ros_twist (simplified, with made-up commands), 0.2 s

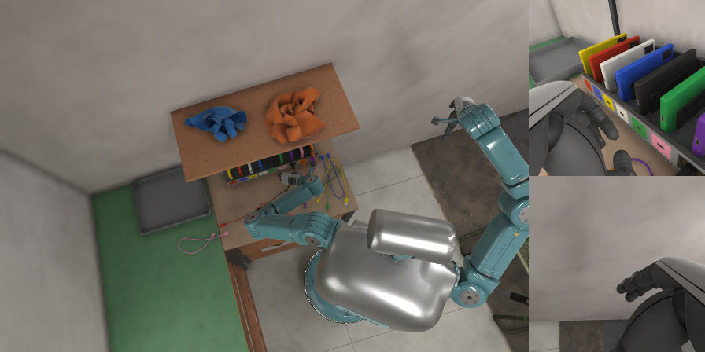R 471 -21 654, 0 0 -100, 100 0 0, 96, tips 15 -12 123, 21 106 124, 4 106 125. L 306 455 121, 47 19 -86, 38 -93 0, 7, tips 17 -31 107, 18 -63 108, 6 -44 75. Base. Camera -184 225 1653, 27 21 -94, 39 -92 -9

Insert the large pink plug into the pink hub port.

right_twist: {linear: {x: 0.000, y: 0.000, z: 0.000}, angular: {x: 0.00, y: 0.00, z: 0.00}}
right_gripper: {position: 0.096}
right_thumb: {thumb_x: 0.000, thumb_y: 0.000, thumb_z: 0.000}
right_index: {index_x: 0.000, index_y: 0.000, index_z: 0.000}
right_middle: {middle_x: 0.000, middle_y: 0.000, middle_z: 0.000}
left_twist: {linear: {x: 0.000, y: 0.000, z: 0.000}, angular: {x: 0.00, y: 0.00, z: 0.00}}
left_gripper: {position: 0.007}
left_thumb: {thumb_x: 0.000, thumb_y: 0.000, thumb_z: 0.000}
left_index: {index_x: 0.000, index_y: 0.000, index_z: 0.000}
left_middle: {middle_x: 0.000, middle_y: 0.000, middle_z: 0.000}
cmd_vel: {linear: {x: -0.102, y: 0.122}, angular: {z: -0.01}}
